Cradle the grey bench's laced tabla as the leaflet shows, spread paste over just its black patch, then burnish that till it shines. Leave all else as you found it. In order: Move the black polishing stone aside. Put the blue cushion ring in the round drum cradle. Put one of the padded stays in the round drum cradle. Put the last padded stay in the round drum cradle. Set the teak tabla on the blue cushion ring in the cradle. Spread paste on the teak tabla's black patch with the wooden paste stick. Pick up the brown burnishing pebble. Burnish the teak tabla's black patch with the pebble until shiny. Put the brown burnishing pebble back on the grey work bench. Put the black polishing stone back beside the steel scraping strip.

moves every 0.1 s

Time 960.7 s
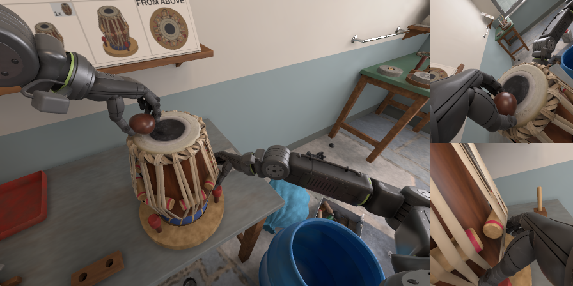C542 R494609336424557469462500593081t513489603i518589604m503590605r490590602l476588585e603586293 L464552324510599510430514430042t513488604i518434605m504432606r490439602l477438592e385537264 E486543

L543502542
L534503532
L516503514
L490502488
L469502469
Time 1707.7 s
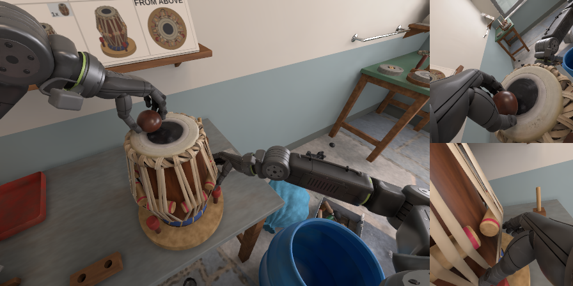C542 R494609336424557469462499592081t513489603i518589604m503590605r490590602l476588585e603585293 L465553326510599510430514430042t514487604i518434605m504432605r490437602l477438592e390554273 E486543

L503502503
L514503514
hold
L506503504
L499503498
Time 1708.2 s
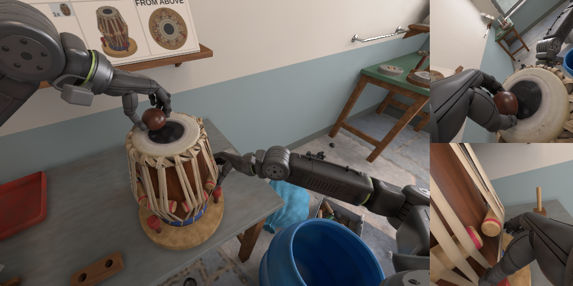C542 R494609336424557469462499592081t513489603i518589604m503590605r490590602l476588585e603585293 L468553329510599510430514430042t514488604i518434605m504432605r490438602l477438592e393553276 E486543

hold
hold
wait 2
L499498498
Re499501501 L499493498e499491499
L497483498e498480497
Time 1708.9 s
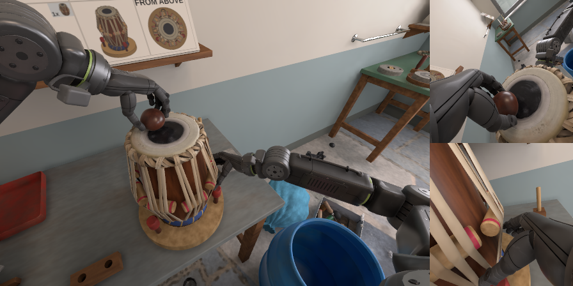C542 R494609336424557469462500592081t513489603i518589604m503590605r490590602l476588585e603585293 L467553328510599510430514430042t514488604i518434605m504432605r490438602l477438592e392552275 E486543

L493475497500499500500e495473493
L480476494501495499500e486472481
L465484492501491499500e476475467
L450492490501487499500e469479454
L442496488501485499500e468483446
